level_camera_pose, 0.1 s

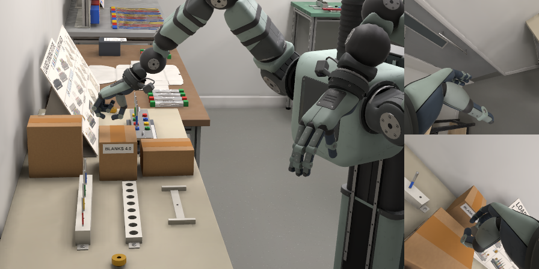R -231 567 1719, -13 99 0, -99 -13 -5, 7, tips 14 25 90, 15 53 92, 6 36 62, -8 34 55. L 196 388 1008, 0 100 0, 72 -1 69, 81, tips 13 10 103, 18 -89 104, 3 -89 105, -11 -90 102. Base. Camera 718, 1 33 94, 100 -4 0
R442642680487599500401487495007t500500500i500500500m500500500r500500500 L549597502500600500572499569081t500500500i500500500m500500500r500500500 B500500500

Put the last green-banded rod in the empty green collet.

R441643666487599499402487488007
